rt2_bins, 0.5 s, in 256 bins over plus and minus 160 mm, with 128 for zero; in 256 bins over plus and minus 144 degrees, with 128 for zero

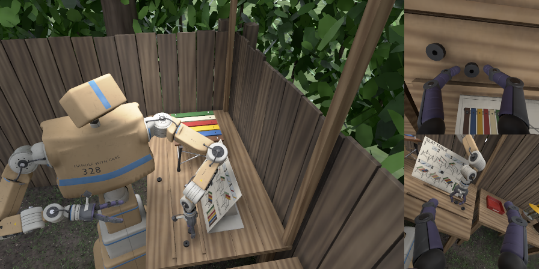R 274 1 292, 23 95 -22, 91 -13 39, 126, tips 0 -74 146, 0 74 147. L 315 292 16, 0 0 -100, -99 15 0, 45, tips 0 31 146, 0 -30 147. Base. Camera 980 22 1151, -72 35 -60, 44 90 1

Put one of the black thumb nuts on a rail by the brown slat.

0 128 128 128 128 128 128 0 128 128 128 128 128 128 128 128 128 128 128 128 202 128 120 128 128 136 128 128 128 128
